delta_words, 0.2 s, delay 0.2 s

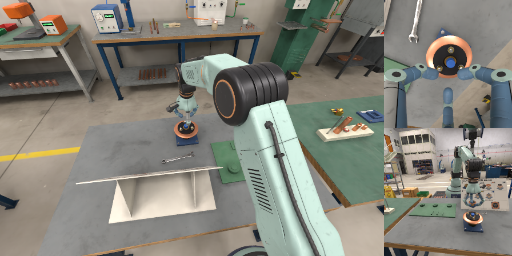R -27 536 569, -3 100 8, -16 -8 98, 36, tips 0 -26 133, 22 13 132, -23 13 133. Base. Camera 1551, 0 73 69, 100 0 0

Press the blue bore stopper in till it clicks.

R right 20 up 64 near 53 tipaway 16 tipleft 6 open 1t500499500i501500500m500500500 B500500500
